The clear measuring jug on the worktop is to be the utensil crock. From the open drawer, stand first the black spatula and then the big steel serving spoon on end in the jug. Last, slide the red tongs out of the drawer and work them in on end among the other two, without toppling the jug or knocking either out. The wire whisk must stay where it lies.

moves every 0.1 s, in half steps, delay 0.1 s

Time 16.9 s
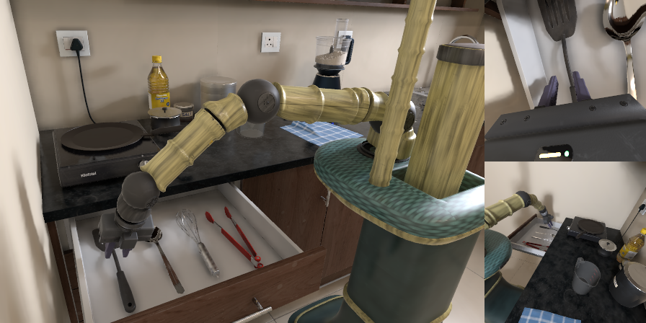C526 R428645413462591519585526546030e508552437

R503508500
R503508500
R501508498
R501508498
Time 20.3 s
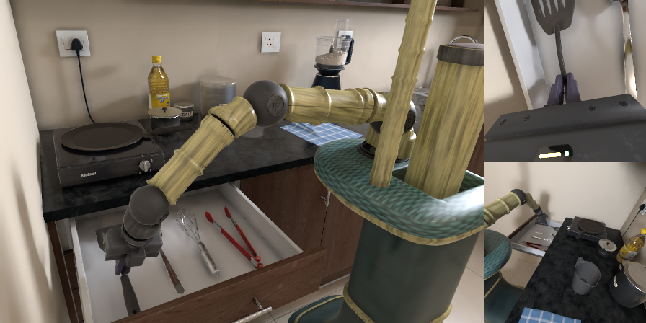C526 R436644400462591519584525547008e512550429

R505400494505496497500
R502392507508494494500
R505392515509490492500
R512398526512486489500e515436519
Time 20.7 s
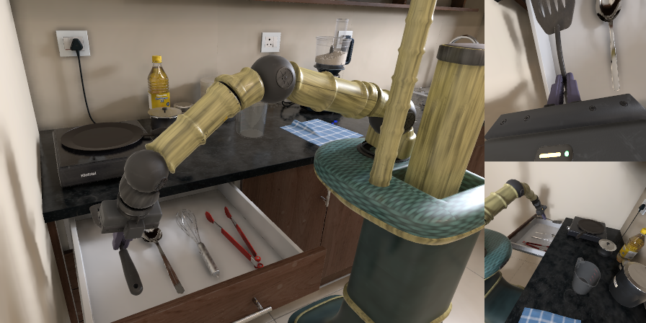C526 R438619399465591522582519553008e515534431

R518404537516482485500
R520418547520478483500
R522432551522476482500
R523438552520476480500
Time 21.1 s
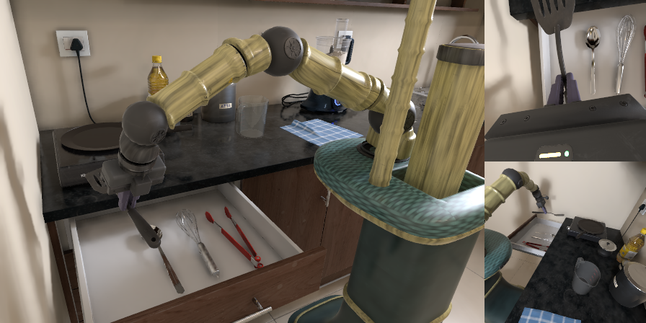C526 R442601409472592529574502568008e518522437

R523438552520476480500
R523438555520476480500
R523440558520476480500
R525440562520476480500
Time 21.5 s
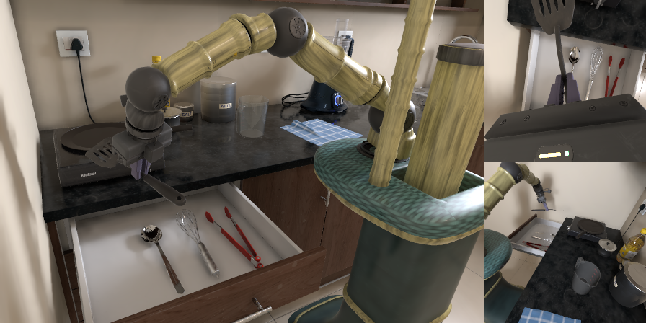C526 R446589419478591536560483578008e520516442

R528442565520476477500
R531444567518476476500
R534446570517476478500
R533448580516478476500
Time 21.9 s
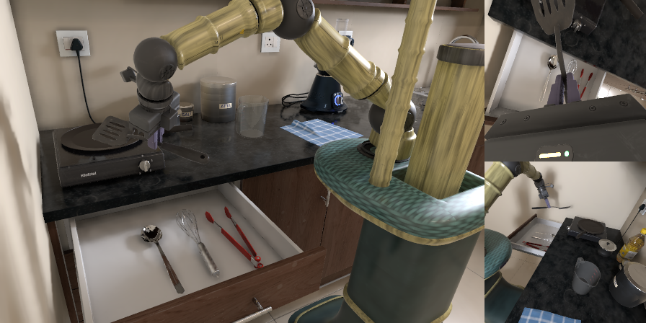C526 R454576436486588546537462585008e525504452

R534450586515478474500
R537452588515478474500
R538452590514478472500e534460538
R541454592514478472500
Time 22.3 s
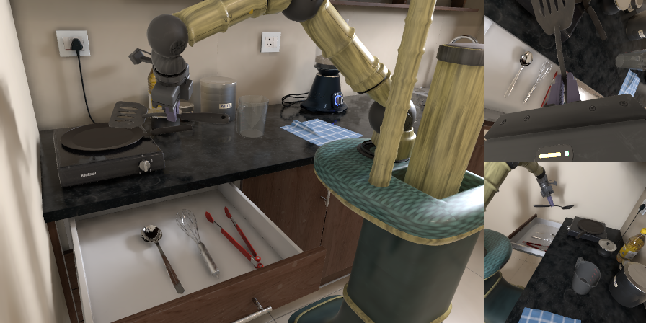C526 R461565455494584553513448584008e531496461

R541454592514480472500
R540454594514480472500
R540454594513478474500
R541458595511478472500
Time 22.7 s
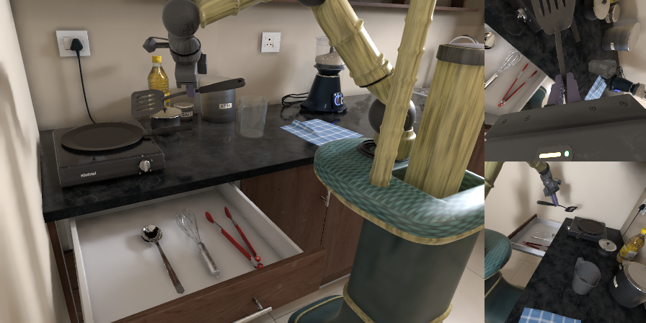C526 R468556473501580560491440580008e537490467

R541458595512480471500
R540462597511482470500
R541464595509482468500
R542466598509482468500
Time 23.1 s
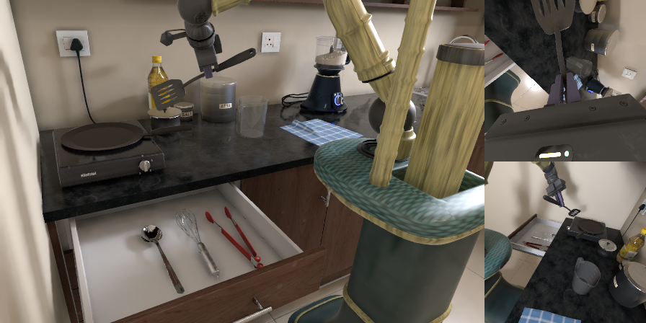C526 R478547497509573567463440571008e547483477

R542468598509482468500
R543472596507482468500
R544474595507482468500
R542474601506484466500
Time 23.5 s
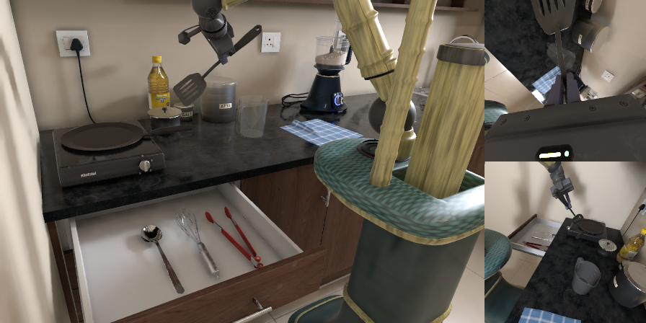C526 R487541518515567573440448560008e554480483

R543476602506486466500
R545478601505486467500
R543478599505484467500
R543480599506484466500
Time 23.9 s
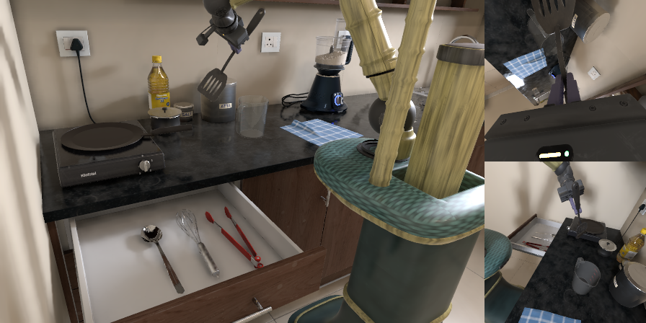C526 R496536541523559577422464551008e558479489

R542484598506486466500
R542490598504486466500
R542494598502488464500
R538498593502488467500
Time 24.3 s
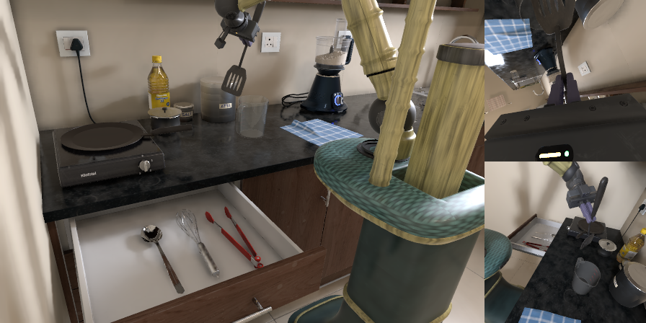C526 R505534563529550582410485541008e560480495

R535502584502490470500
R532502566500494476500
R524500545502494483500
R510498525502496491500
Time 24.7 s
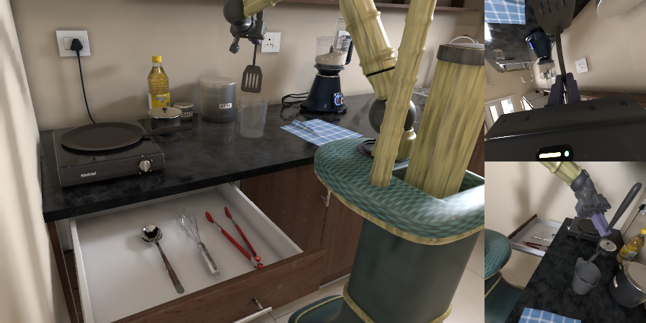C526 R512534577533544583407501537008e560481500

R499500507
R497498497500500500500
hold
R500502500
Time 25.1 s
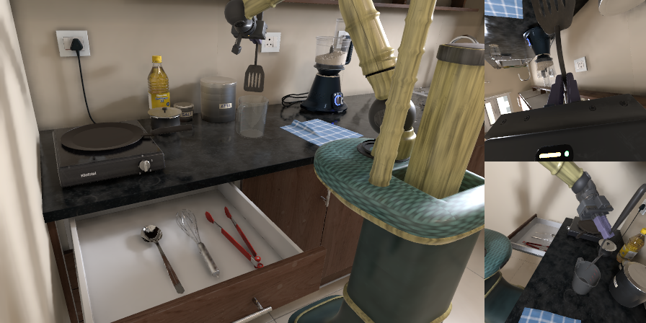C526 R512535579533543584406503535008e560482501

R500520503497500500500
R501540508492500501500
R502564513487500502500
R504578517485500502500
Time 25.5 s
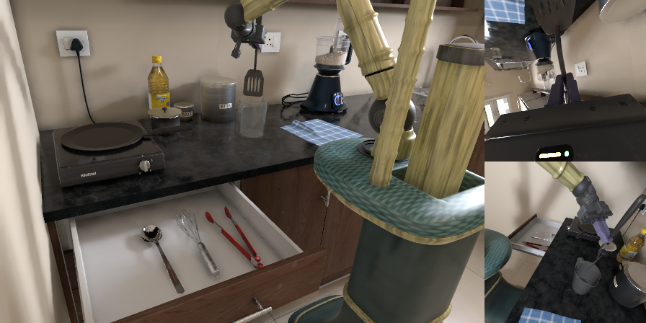C526 R512543581533548582406504535008e559483504

R503582518483500501500
R503578518483500501500
R502572515485500502500
R501568520482500503500
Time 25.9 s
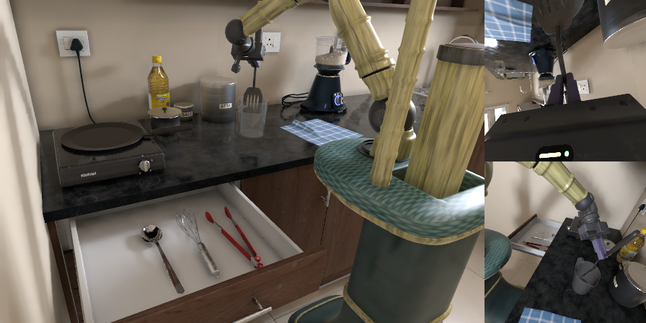C526 R512560585532558575406507534008e556489511

R504562525482500503500
R506558524482500503500
R504552520483500501500
R503546518485500502500
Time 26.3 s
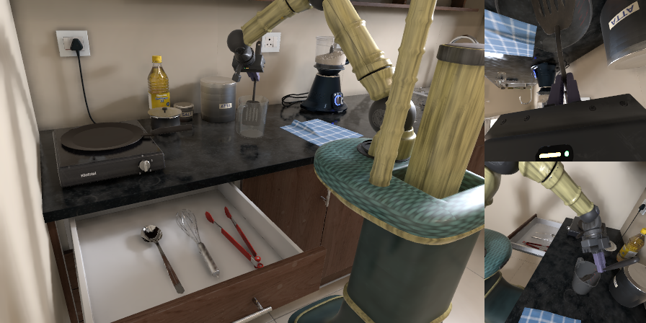C526 R513574590532568566406511533008e555494519

R501536514487500502500
R502524510492500501500
R500512506
R499504502499500502500
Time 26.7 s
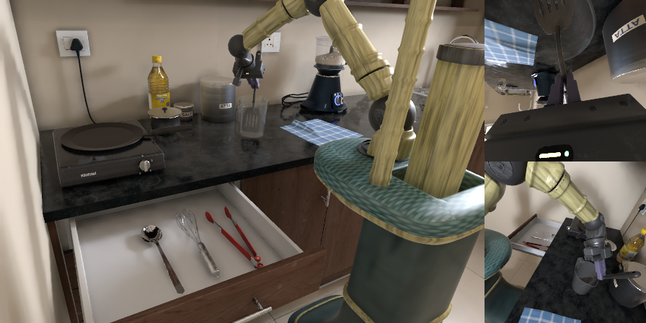C526 R512580593531573562406512532008e554497523

R501498498
hold
R498498499
R496500499
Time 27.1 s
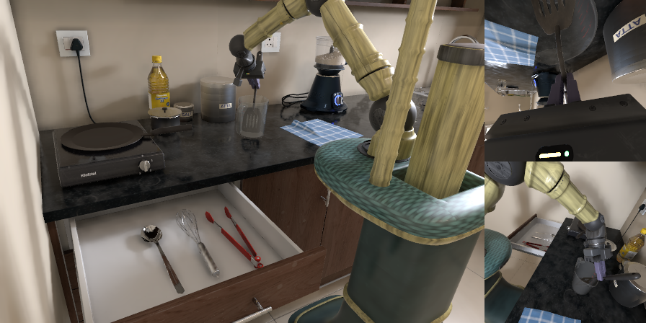C526 R513579593531573561406512533008e555497523

R497502497
R500506497
R500510500
R502510501
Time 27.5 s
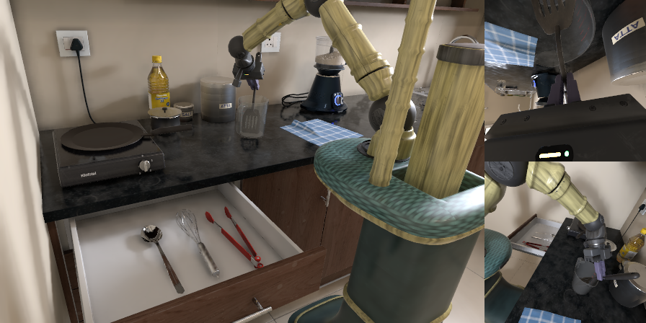C526 R512581592530573561406512532008e554498524

R503510500
R501510498
R502498501
hold
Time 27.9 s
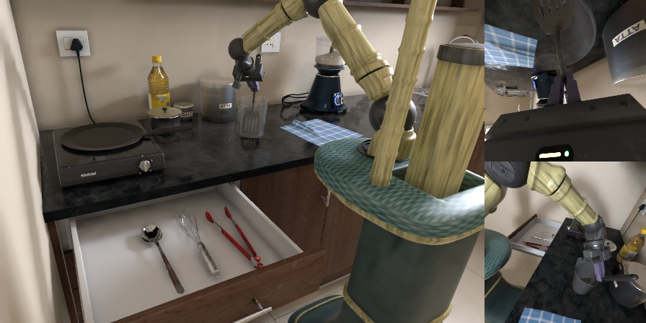C526 R513582593530573561406512532008e554498524

R502496501
R501498496
hold
R500498500
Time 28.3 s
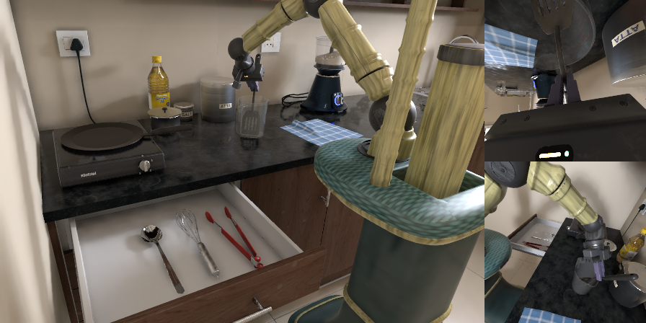C526 R512582592530573562406512532008e554498524

R503500503500500500522
R503498503
hold
hold
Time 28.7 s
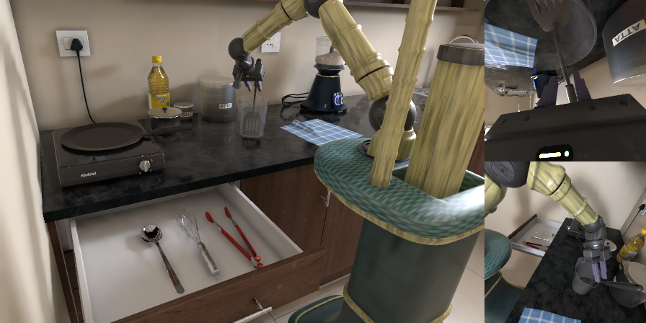C526 R513582593530573561406512532030e554498524

R501500498
hold
hold
hold
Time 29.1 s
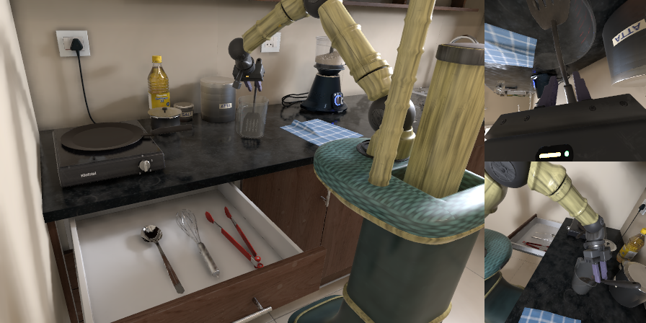C526 R513582593530573561406512532030e555498524

R498500499
R496500499
R497500497
R497498497
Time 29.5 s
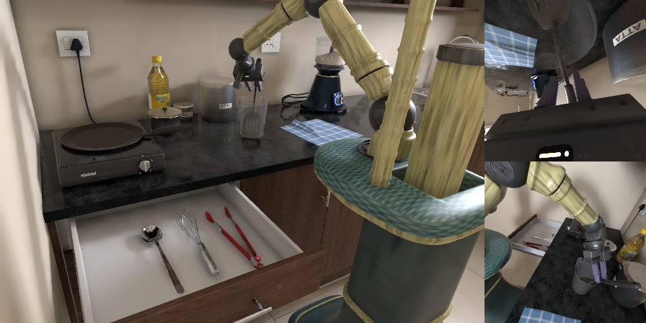C526 R513582593530573561406512532030e554498524

R496500499
hold
hold
hold
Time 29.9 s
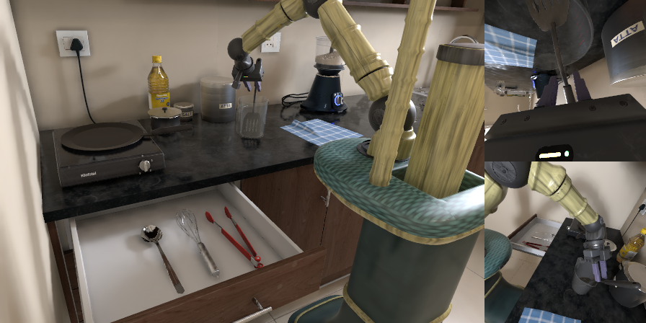C526 R512582592530573562406512532030e554498524

R495480485
R485460468
R474440448500502500500
R467434428500504503500
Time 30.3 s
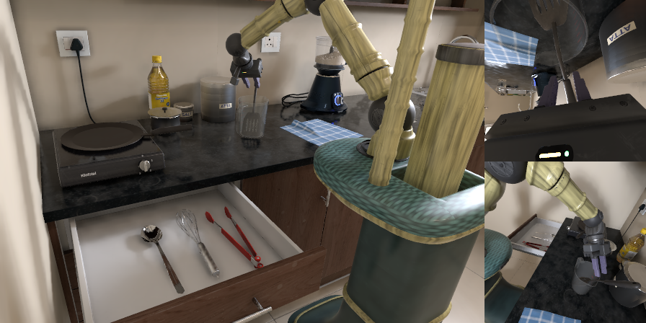C526 R509574586530573561406512532030e554495520

R466448417502508510500
R469472408501516517500
R470494404501522523500
R471510400503524527500
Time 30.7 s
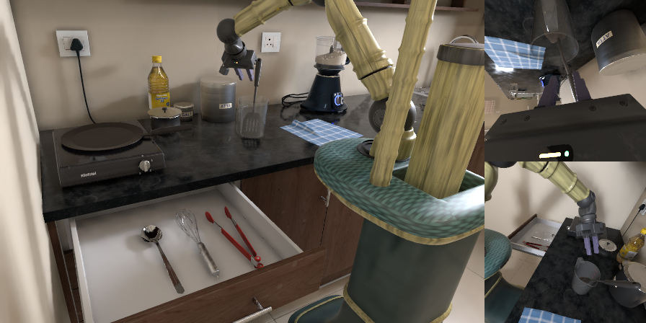C526 R502567566528576559409501542030e553489510

R470514398505524528500
R470514398502524528500
R470514398502526528500
R472514398502526528500
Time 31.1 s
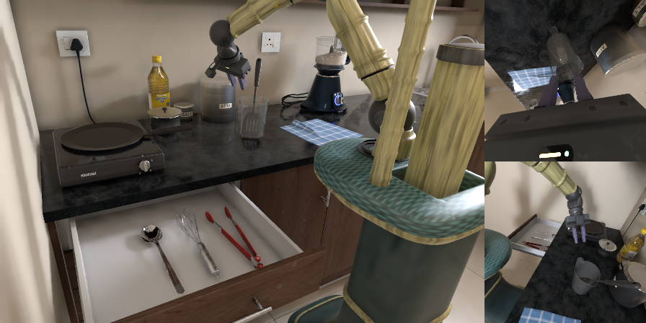C526 R495570544523579556421481558030e551487502

R472514395502524528500
R469516396502524528500
R467518401502526528500
R467520401500526527503
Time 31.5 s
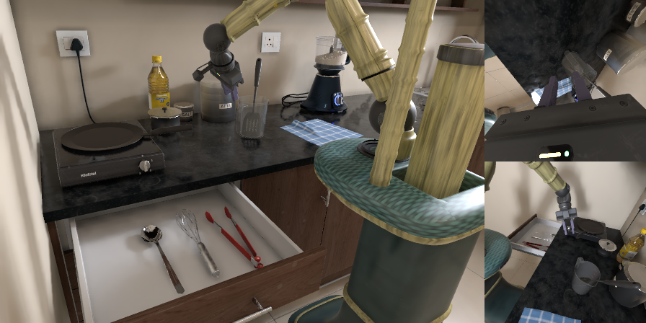C526 R489574522516582554439465571030e548486493

R470520401500526527500
R471522403500526527500e475506456
R473524404499528526500e473508455
R471526405499528526500
